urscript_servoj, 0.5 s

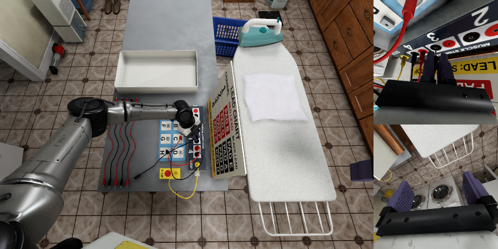R joints -13 116 11 131 108 -71 43, 355 -376 477, 0 0 -100, 0 -100 0, 94. L joints 54 25 -93 79 87 -55 -70, 451 50 82, -21 -41 -89, 89 -46 0, 10. Torso joints 627. Head 17 69. Camera 213 17 850, 34 11 -93, 30 -96 0
servoj([-0.2245, 2.0286, 0.1935, 2.2815, 1.8868, -1.2456, 0.7539]) # right
rq_move(0) # right
servoj([0.9363, 0.4428, -1.6153, 1.3875, 1.5215, -0.9555, -1.2175]) # left
rq_move(227) # left
set_torso([0.627])
set_head([0.3006, 1.2015])

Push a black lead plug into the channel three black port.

servoj([0.9197, 0.4309, -1.6140, 1.3548, 1.5220, -0.9464, -1.2422]) # left
rq_move(255) # left
set_head([0.3028, 1.2015])
